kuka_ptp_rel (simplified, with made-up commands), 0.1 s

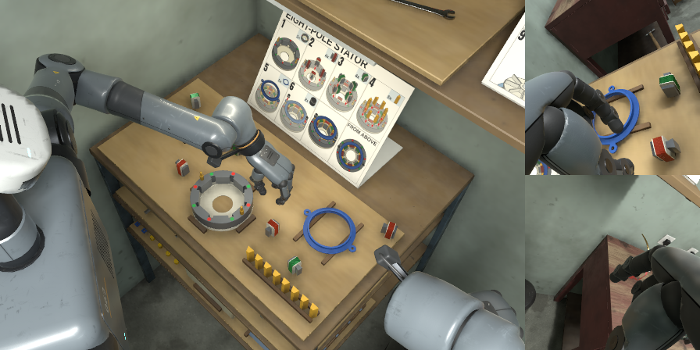R joints 62 84 -34 104 -99 82 -145, 555 -243 494, 0 0 -100, 100 0 0, 71, tips 17 -13 122, 29 105 124, 6 44 75, -13 40 67. L joints -1 68 -25 123 62 -45 -6, 471 256 143, 0 -1 -100, -72 69 -1, 16, tips 17 -23 123, 25 -67 124, 6 -44 75, -13 -40 66. Torso joints 862. Base. Camera 240 -393 1200, 17 55 -82, 95 -31 -1

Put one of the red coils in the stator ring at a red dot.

R: PTP_REL {A1 0.05, A2 -0.04, A3 -0.02, A4 0.02, A5 -0.03, A6 0.05, A7 0.04}
L: PTP_REL {A1 -0.03, A2 0.02, A3 0.03, A4 -0.01, A5 0.06, A6 0.03, A7 -0.05}
L: GRIP(20.1)
